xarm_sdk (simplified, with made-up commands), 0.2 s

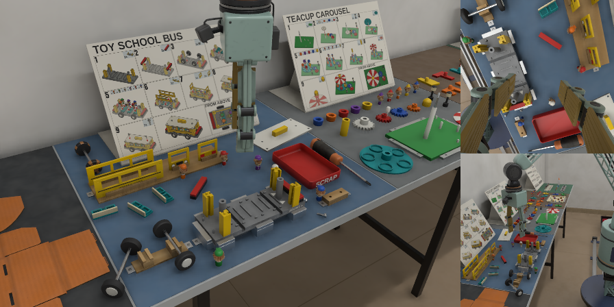R 459 -634 169, -1 1 -100, -43 -90 -1, 84. Base. Camera 860 -19 579, -44 -72 -54, -86 51 2
arm.set_servo_cartesian([459.3, -634.4, 169.3, -179.7, 0.6, -25.5])
arm.set_gripper_position(407)
base.move(0.0, 0.0, 0.0)

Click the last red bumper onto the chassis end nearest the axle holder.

arm.set_servo_cartesian([502.0, -670.8, 162.3, -180.1, -0.2, -37.7])
base.move(0.0, -0.1, 0.0)
